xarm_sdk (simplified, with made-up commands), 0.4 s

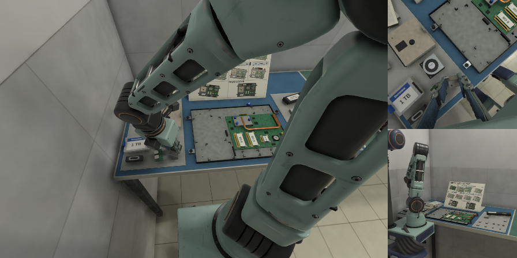R 301 172 907, 21 -17 -96, -44 -89 7, 30. Base. Head -6 52. Camera -5 127 1399, 61 -6 -79, -10 -99 0
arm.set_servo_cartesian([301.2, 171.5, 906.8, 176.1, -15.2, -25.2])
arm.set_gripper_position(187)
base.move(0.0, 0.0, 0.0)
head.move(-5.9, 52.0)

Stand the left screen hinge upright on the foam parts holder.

arm.set_servo_cartesian([292.9, 171.3, 905.4, 178.9, -28.1, -31.5])
arm.set_gripper_position(134)
